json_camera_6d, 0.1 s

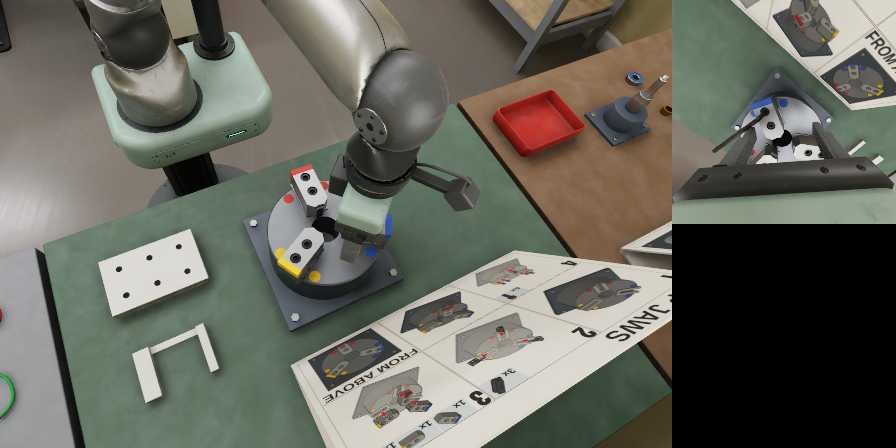R 31 0 523, -9 44 89, -32 84 -44, 80. Base. Camera 618, 9 -44 -89
{"arm": {"position": [0.031, 0.000, 0.523], "rotation": [0.943, 0.327, -0.068, -0.322, 0.837, -0.443], "gripper": 0.080}, "base": [0.000, 0.000, 0.000]}

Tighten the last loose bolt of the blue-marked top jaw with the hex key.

{"arm": {"position": [0.064, 0.002, 0.527], "rotation": [0.948, 0.312, -0.060, -0.306, 0.842, -0.444], "gripper": 0.080}, "base": [0.000, 0.000, 0.000]}
